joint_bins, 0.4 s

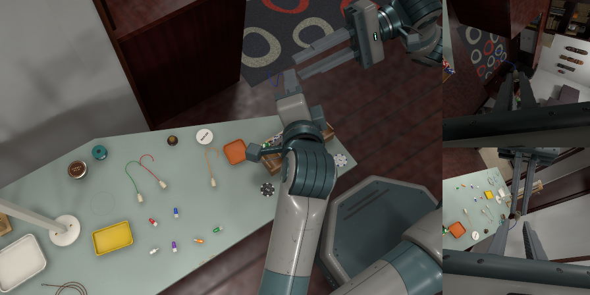R joints 62 -12 -44 107 52 -70 131, 503 329 348, 16 95 -26, 56 13 82, 30. L joints -28 80 65 134 -78 58 123, 484 370 355, 75 -51 -42, 55 13 82, 13. Torso joints 608. Camera 218 704 1007, 31 -19 -93, -53 -85 0

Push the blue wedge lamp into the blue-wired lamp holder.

128 125 127 123 127 130 127 52 128 128 128 128 128 128 128 0 128
